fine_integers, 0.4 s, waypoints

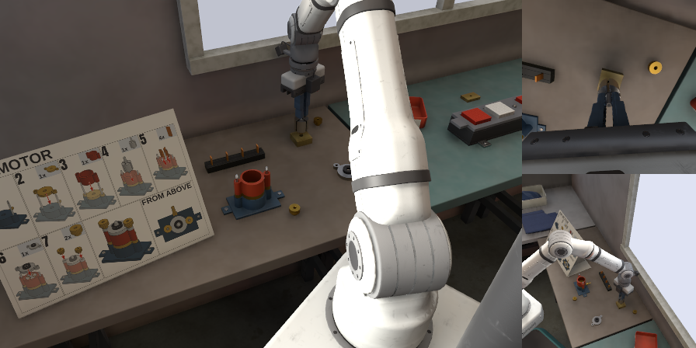R 498 -401 95, -1 0 -100, -15 -99 0, 8. Camera -44 389 698, 50 -57 -65, -77 -64 -3
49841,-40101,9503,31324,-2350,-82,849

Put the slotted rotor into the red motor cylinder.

47171,-27536,16125,30982,-4934,-12,38
